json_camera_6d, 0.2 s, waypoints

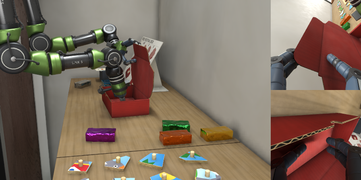R -66 43 1215, 2 49 87, -36 -81 47, 45, tips 0 -30 145, 12 32 147, -12 32 147. L 2 -170 1273, 69 24 -68, -27 96 7, 50, tips 0 34 146, 12 -34 147, -12 -32 147. Base. Camera 394, 0 -97 -26
{"right": {"position": [-0.066, 0.043, 1.215], "rotation": [-0.931, 0.324, -0.166, -0.364, -0.807, 0.465], "gripper": 0.045, "thumb": [0.000, -0.030, 0.145], "index": [0.012, 0.032, 0.147], "middle": [-0.012, 0.032, 0.147]}, "left": {"position": [0.002, -0.170, 1.273], "rotation": [-0.674, -0.135, -0.727, -0.267, 0.961, 0.068], "gripper": 0.050, "thumb": [0.000, 0.034, 0.146], "index": [0.012, -0.034, 0.147], "middle": [-0.012, -0.032, 0.147]}, "base": [0.000, 0.000, 0.000]}

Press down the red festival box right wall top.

{"right": {"position": [-0.068, 0.053, 1.216], "rotation": [-0.936, 0.309, -0.170, -0.353, -0.811, 0.466], "gripper": 0.078, "thumb": [0.000, -0.063, 0.145], "index": [0.012, 0.031, 0.147], "middle": [-0.012, 0.032, 0.147]}, "left": {"position": [-0.005, -0.170, 1.277], "rotation": [-0.734, 0.094, -0.673, -0.110, 0.961, 0.255], "gripper": 0.047, "thumb": [0.000, 0.032, 0.146], "index": [0.012, -0.032, 0.147], "middle": [-0.012, -0.031, 0.147]}, "base": [0.000, 0.000, 0.000]}
